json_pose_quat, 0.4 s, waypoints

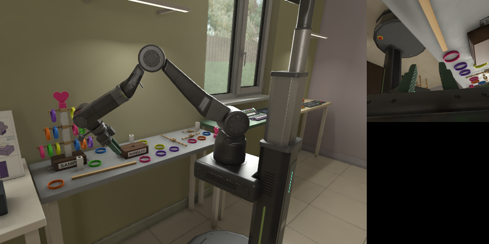R 461 329 112, -23 -52 -82, 84 -54 10, 40. Base. Camera -394 854 522, 63 -73 -27, -75 -66 3
{"arm": {"position": [0.461, 0.329, 0.112], "rotation": [0.183, 0.846, 0.444, -0.233], "gripper": 0.040}, "base": [0.000, 0.000, 0.000]}

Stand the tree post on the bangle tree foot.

{"arm": {"position": [0.501, 0.320, 0.042], "rotation": [0.237, 0.726, 0.573, -0.298]}}
